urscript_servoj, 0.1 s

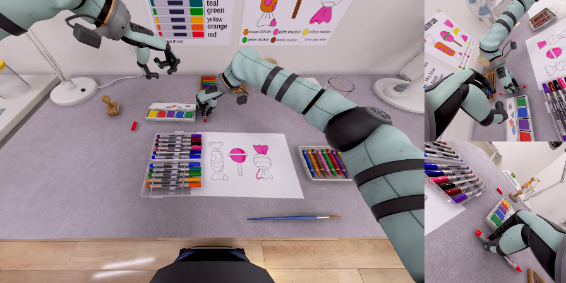R joints 100 34 -63 61 131 -73 -31, 660 27 14, 0 11 -99, 0 99 11, 0, tips 12 29 105, 13 47 106, 5 37 62. L joints 116 69 -69 93 131 -76 13, 621 122 181, 0 -1 -100, -50 86 0, 11, tips 14 -23 90, 14 -56 92, 6 -37 62. Torso joints 65. Base. Head 0 33. Camera 288 1 389, 55 0 -83, 0 -100 0
servoj([1.7375, 0.5971, -1.0910, 1.0595, 2.2890, -1.2787, -0.5398]) # right
rq_move(254) # right
set_thumb([0.012, 0.029, 0.105]) # right
set_index([0.013, 0.047, 0.106]) # right
set_middle([0.005, 0.037, 0.062]) # right
servoj([2.0183, 1.2107, -1.2048, 1.6236, 2.2832, -1.3219, 0.2195]) # left
rq_move(220) # left
set_thumb([0.014, -0.023, 0.090]) # left
set_index([0.014, -0.056, 0.092]) # left
set_middle([0.006, -0.037, 0.062]) # left
set_torso([0.065])
set_base([0.000, 0.000, 0.0000])
set_head([-0.0013, 0.5757])

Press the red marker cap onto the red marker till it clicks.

servoj([1.7436, 0.5971, -1.0892, 1.0582, 2.2917, -1.2842, -0.5342]) # right
rq_move(255) # right
set_thumb([0.013, 0.032, 0.103]) # right
set_index([0.014, 0.042, 0.104]) # right
set_middle([0.005, 0.037, 0.059]) # right
rq_move(219) # left
set_index([0.015, -0.057, 0.092]) # left
set_base([0.000, 0.000, 0.0003])
